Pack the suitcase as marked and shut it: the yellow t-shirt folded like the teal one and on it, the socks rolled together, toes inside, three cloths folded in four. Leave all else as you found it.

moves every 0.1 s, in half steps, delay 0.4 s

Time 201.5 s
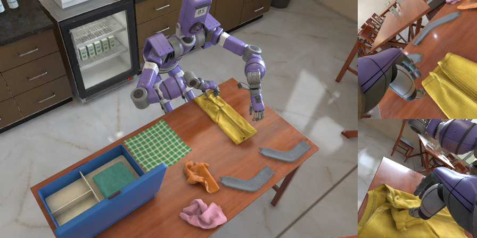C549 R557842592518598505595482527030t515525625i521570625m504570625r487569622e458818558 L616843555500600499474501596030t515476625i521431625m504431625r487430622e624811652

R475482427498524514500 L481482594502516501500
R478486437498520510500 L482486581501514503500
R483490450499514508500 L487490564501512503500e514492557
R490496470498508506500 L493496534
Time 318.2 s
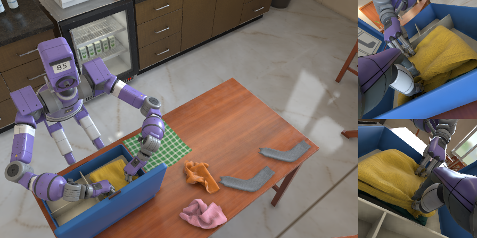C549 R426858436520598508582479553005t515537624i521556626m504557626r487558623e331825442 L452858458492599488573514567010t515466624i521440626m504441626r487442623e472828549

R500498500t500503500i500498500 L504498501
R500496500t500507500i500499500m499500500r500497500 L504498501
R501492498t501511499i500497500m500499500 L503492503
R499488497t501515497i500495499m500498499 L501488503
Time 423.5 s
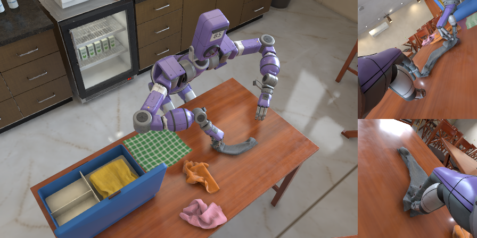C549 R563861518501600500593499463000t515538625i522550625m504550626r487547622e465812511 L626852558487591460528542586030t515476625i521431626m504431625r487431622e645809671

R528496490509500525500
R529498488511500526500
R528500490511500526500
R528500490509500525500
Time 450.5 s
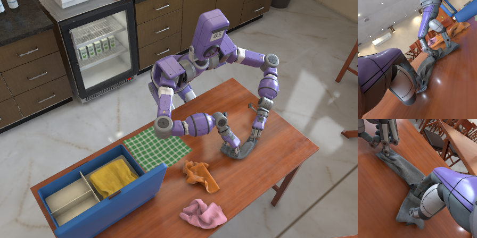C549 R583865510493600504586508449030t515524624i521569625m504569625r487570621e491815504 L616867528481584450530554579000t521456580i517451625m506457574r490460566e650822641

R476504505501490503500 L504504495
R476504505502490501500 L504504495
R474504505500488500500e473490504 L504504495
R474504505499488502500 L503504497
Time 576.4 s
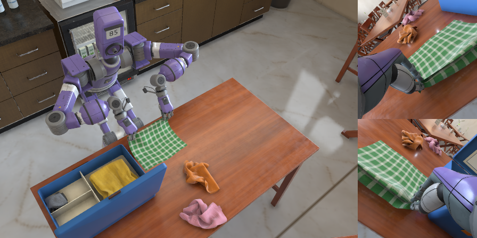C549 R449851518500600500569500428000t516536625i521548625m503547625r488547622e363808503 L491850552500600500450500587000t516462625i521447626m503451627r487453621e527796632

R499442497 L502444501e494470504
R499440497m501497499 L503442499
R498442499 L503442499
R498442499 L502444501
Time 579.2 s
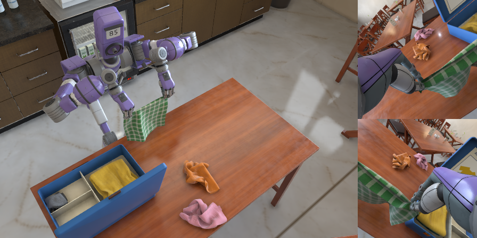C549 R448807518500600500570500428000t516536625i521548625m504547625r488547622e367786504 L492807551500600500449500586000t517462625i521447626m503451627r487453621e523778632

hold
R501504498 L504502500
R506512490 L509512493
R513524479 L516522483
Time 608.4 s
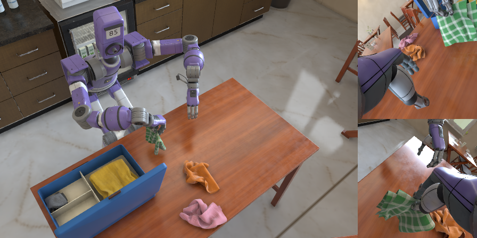C549 R482824510499600500579501561000t514537625i522549625m503548626r488546622e397798506 L526835549500600491496509600068t515495624i521412625m504412625r487411621e526799651

R479484494499500502500
R477492493
R473496491
R470496490499500502500
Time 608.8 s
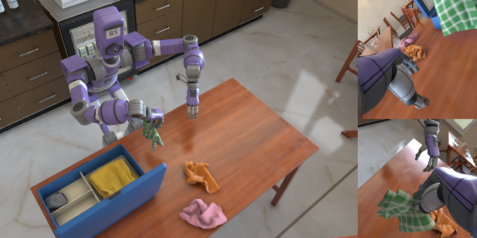C549 R478814509498600498579503561000t514537625i522549625m503548626r488546622e395792506 L526835549500600491496509600068t515495624i521412625m504412625r487411621e526799651

R466498488
R463498485
R458498481
R454496481
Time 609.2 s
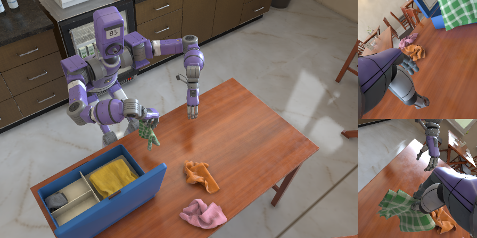C549 R473813507497600498579504561000t514537625i522549625m503548626r488546622e392792505 L526835549500600491496509600068t515495624i521412625m504412625r487411621e526799651

R450496480
R449498477499500502500e458500496
R443498475e451498498
R440498473
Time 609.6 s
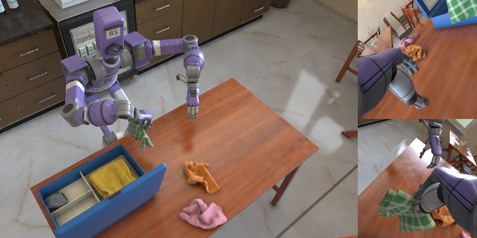C549 R464812504497600497579504561000t514537625i522549625m503548626r488546622e385793504 L526835549500600491496509600068t515495624i521412625m504412625r487411621e526799651

R438498471
R435498469
R429498467499500502500
R427498466
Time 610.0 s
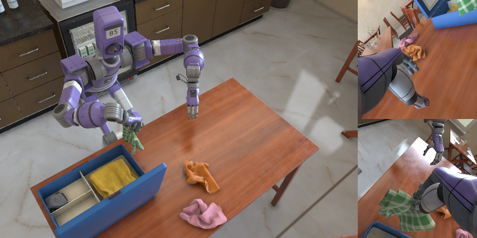C549 R451812498496600497579505561000t514537625i522549625m503548626r488546622e373794503 L526835549500600491496509600068t515495624i521412625m504412625r487411621e526799651

R424500465e450498506
R420500463 Le500494500
R415498459
R413498458499500502500
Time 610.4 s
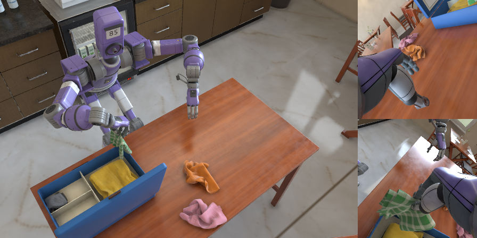C549 R438811492496600497579506561000t514537625i522549625m503548626r488546622e365795503 L526835549500600491496509600068t515495624i521412625m504412625r487411621e526799651

R413500458
R408500456
R404500455
R406500455
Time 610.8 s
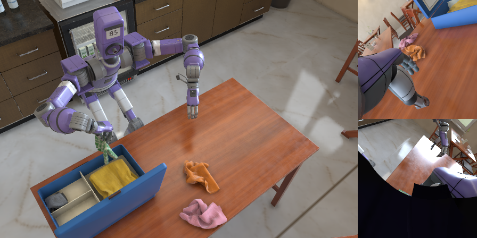C549 R420811483496600497579506560000t514537625i522549625m503548626r488546622e354795505 L526835549500600491496509599068t515495624i521412625m504412625r487411621e526798651

R424498463e481490505
R446498474e488486508
R469500485e492488503 Le501496498
hold
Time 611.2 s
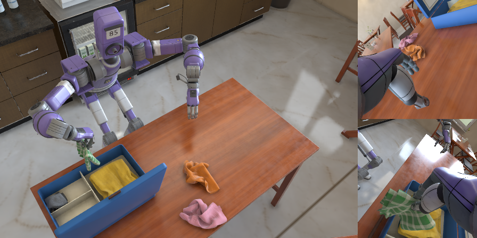C549 R396811472495600497579506560000t514537625i522549625m503548626r488546622e345796507 L526835549500600491496509600068t515495624i521412625m504412625r487411621e526798651

R501500498499500502500
hold
hold
hold
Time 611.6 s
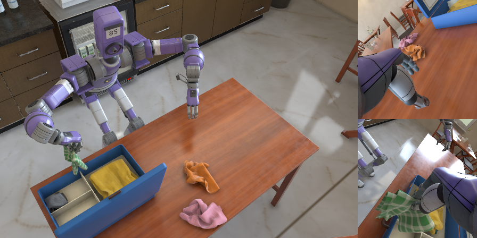C549 R389811468495600496579506561000t514537625i522549625m503548626r488546622e343794508 L526835549500600491496509600068t515495624i521412625m504412625r487411621e526798651

B504497500
B510491500
B516485500
B521480500
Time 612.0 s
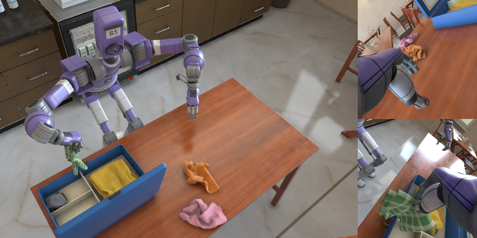C549 R389811468494600496579507561000t514537625i522549625m503548626r488546622e343794508 L526835549500600491496509600068t515495624i521412625m504412625r487411621e526798651

B526477500
B531473499
B535469499
B538467500
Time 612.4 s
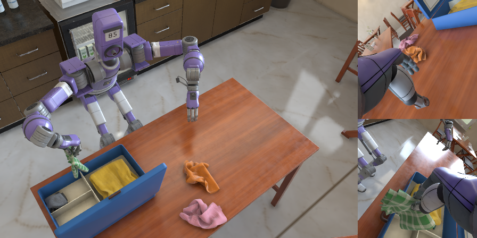C549 R388811460494600496579507561000t514537625i522549625m503548626r488546622e343794500 L525835540500600491496509600068t515495624i521412625m504412625r487411621e525798643

B540464500
B540464500
R499500502 B540464499
B538466499
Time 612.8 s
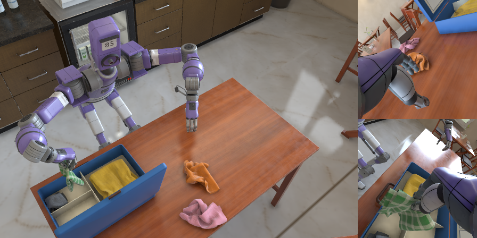C549 R387811440494600496579507560000t514537625i522549625m503548626r488546622e341794480 L523835520500600491496509600068t515495624i521412625m504412625r487411621e524798623

B537467500
B534470500
B531473500
B525477500
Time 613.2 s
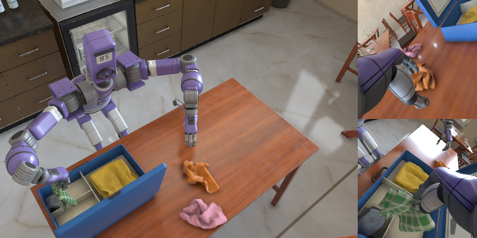C549 R384811416494600496580507560000t514537625i522549625m503548626r488546622e339794457 L521835496500600491496509600068t515495624i521412625m504412625r487411621e522798599

B520482500
B514487500
B509492500
hold
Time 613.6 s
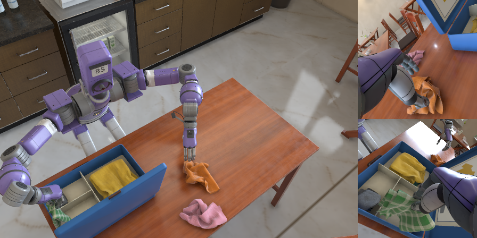C549 R383811400494600496580507560000t514537625i522549625m503548626r488546622e338794442 L520835480500600491496509600068t515495624i521412625m504412625r487411621e521798584

hold
hold
hold
hold
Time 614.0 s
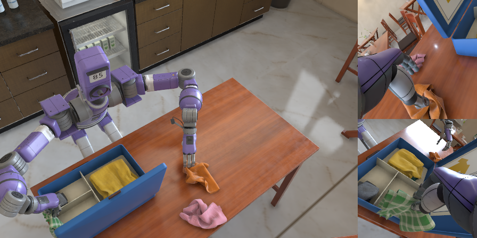C549 R383811392494600496579507560000t514537625i522549625m503548626r488546622e337794433 L520835472500600491496509600068t515495624i521412625m504412625r487411621e520798575

hold
hold
hold
hold
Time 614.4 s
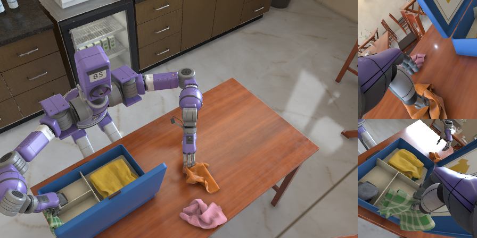C549 R383811393494600496579507560000t514537625i522549625m503548626r488546622e337794433 L520835473500600491496509600068t515495624i521412625m504412625r487411621e520798575

hold
R504512501
R507526503
R507538503501500498500
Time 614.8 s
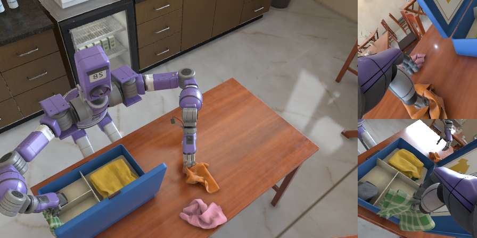C549 R383811393494600496579507560000t514537625i522549625m503548626r488546622e337794433 L520835473500600491496509600068t515495624i521412625m504412625r487411621e520798575

R510546502
R507550503501498498500
R504550501
R500550500501500498500
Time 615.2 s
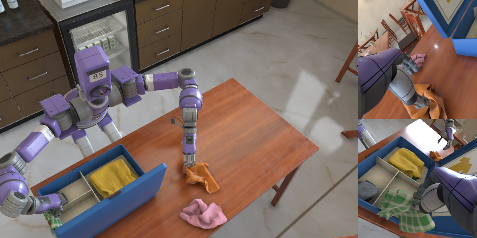C549 R384815393494600496580507560000t514537625i522549625m503548626r488546622e336795433 L520835473500600491496509600068t515495624i521412625m504412625r487411621e520798575

R500548500
R500538500
R500530500
R500514500
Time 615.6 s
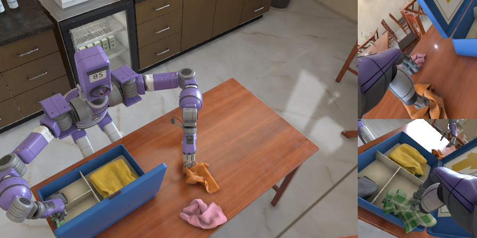C549 R385826393496600497579506561000t514537625i522549625m503548626r488546622e333800434 L520835473500600491496509600068t515495624i521412625m504412625r487411621e520798575

hold
R500500500
hold
hold
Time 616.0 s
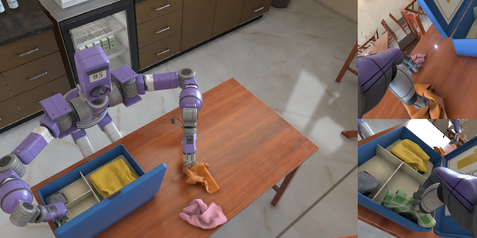C549 R385834393496600497579505561000t514537625i522549625m503548626r488546622e331803435 L520835473500600491496509600068t515495624i521412625m504412625r487411621e520798575

hold
hold
hold
hold
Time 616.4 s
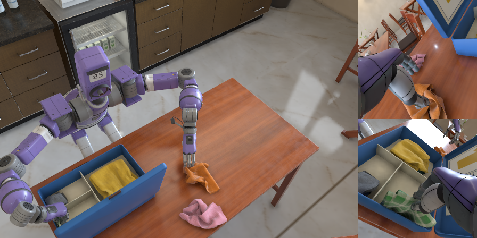C549 R385834393496600497579505561000t514537625i522549625m503548626r488546622e331803435 L520835473500600491496509600068t515495624i521412625m504412625r487411621e520798575

hold
R503506503
R508514507499500502500
R515522510499500504500
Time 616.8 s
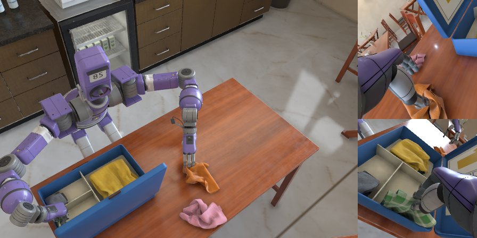C549 R385834393496600497579505561000t514537625i522549625m503548626r488546622e331803435 L520835473500600491496509600068t515495624i521412625m504412625r487411621e520798575

R518524514499500504500
R521522517497500503500
R523518518496500505500e497500501
R525518519496500505500e501494498
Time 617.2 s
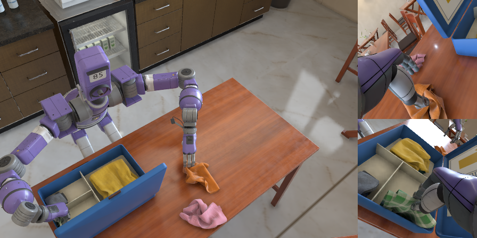C549 R386836394495600496579506561000t514537625i522549625m503548626r488546622e330804435 L520835473500600491496509600068t515495624i521412625m504412625r487411621e520798575

R526518517497500503500
R523520518497500503500
R523522518496500505500
R523522518498500506500
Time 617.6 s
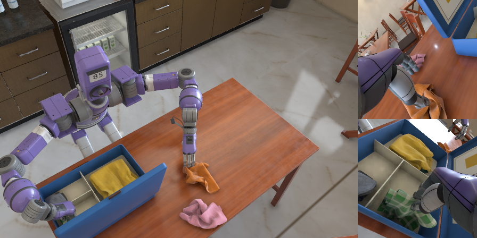C549 R391841398491599494579510560000t514537625i522549625m503548626r488546622e330805435 L520835473500600491496509600068t515495624i521412625m504412625r487411621e520798575

R523522518499500504500
R522522515497500503500
R520524515496500505500
R518526514496500505500
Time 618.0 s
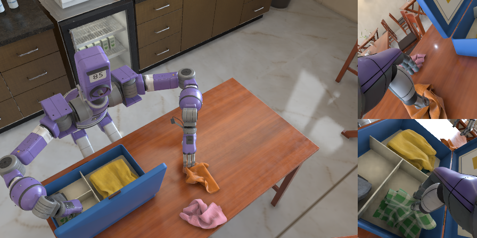C549 R397846402488599491579515560000t514537625i522549625m503548626r488546622e331805435 L520835473500600491496509600068t515495624i521412625m504412625r487411621e520798575

R518528514497500503500
R516526513497500503500
R514528512499500504500
R515530510499500504500
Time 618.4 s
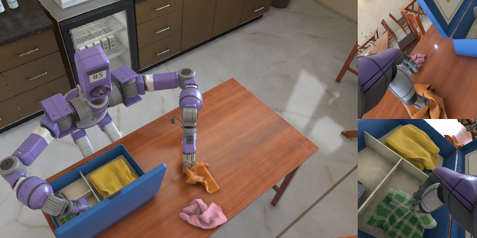C549 R400850405485598489578519560000t514537625i522549625m503548626r488546622e331806435 L520835473500600491496509600068t515495624i521412625m504412625r487411621e520798575

R513532510497500503500
R511532509497500503500
R510530508
R509526506499500502500
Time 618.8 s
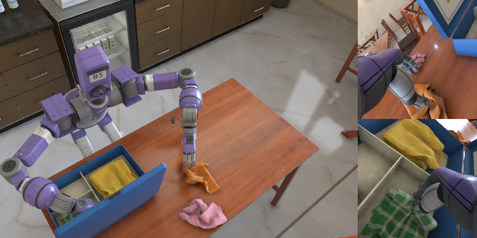C549 R404856408482597487577522559000t514537625i522549625m503548626r488546622e333808434 L520835473500600491496509600068t515495624i521412625m504412625r487411621e520798575

R505520504
R501510503
hold
hold
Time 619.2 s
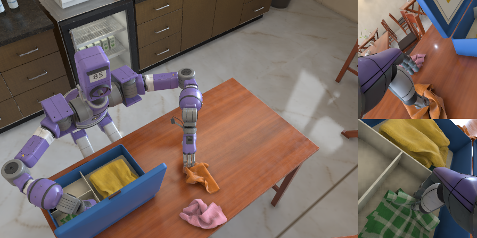C549 R406863410480597485577525559000t514537625i522549625m503548626r488546622e334810434 L520835473500600491496509600068t515495624i521412625m504412625r487411621e520798575

hold
R499488497
R495476496501500496500
R490464494502500494500
R489458491505500493500
